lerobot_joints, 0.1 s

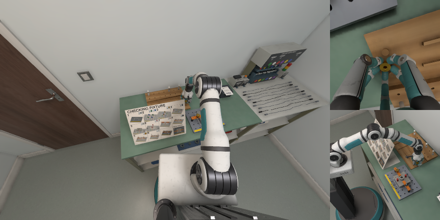R joints 2 64 67 0 50 -36, 730 -18 28, 0 0 -100, 82 57 0, 26, tips 0 -20 147, 20 -7 147, 12 17 147, -12 17 147, -20 -6 147. Torso joints 774. Base. Camera 17 187 861, 59 0 -81, 0 -100 0
{"j1.pos": 1.6, "j2.pos": 63.7, "j3.pos": 66.5, "j4.pos": 0.0, "j5.pos": 49.5, "j6.pos": -36.1, "grip.pos": 16, "thumb_x.pos": 0.0, "thumb_y.pos": -20.1, "thumb_z.pos": 146.9, "index_x.pos": 19.7, "index_y.pos": -6.7, "index_z.pos": 146.6, "middle_x.pos": 12.5, "middle_y.pos": 17.3, "middle_z.pos": 146.7, "ring_x.pos": -12.4, "ring_y.pos": 17.2, "ring_z.pos": 146.5, "little_x.pos": -19.5, "little_y.pos": -6.3, "little_z.pos": 146.5, "t1.pos": 773.9, "forward.pos": 0.0, "left.pos": 0.0, "turn_left.pos": 0.0}

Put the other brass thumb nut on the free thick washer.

{"j1.pos": 1.6, "j2.pos": 63.7, "j3.pos": 66.5, "j4.pos": 0.0, "j5.pos": 49.5, "j6.pos": -36.1, "grip.pos": 5, "thumb_x.pos": 0.0, "thumb_y.pos": -8.4, "thumb_z.pos": 141.1, "index_x.pos": 4.6, "index_y.pos": -1.7, "index_z.pos": 138.5, "middle_x.pos": 3.4, "middle_y.pos": 4.2, "middle_z.pos": 138.6, "ring_x.pos": -3.3, "ring_y.pos": 4.1, "ring_z.pos": 138.4, "little_x.pos": -5.4, "little_y.pos": -1.2, "little_z.pos": 138.4, "t1.pos": 774.0, "forward.pos": 0.0, "left.pos": 0.0, "turn_left.pos": 0.0}
